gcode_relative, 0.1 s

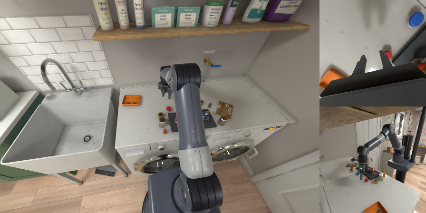R 665 -20 95, 8 -7 -99, -65 -76 0, 42. Camera 20 141 722, 66 -11 -75, -17 -99 0

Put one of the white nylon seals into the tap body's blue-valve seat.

G91 G1 X-5.2 Y-23.6 Z3.0 A-0.3 B0.1 C-2.9 S41.5
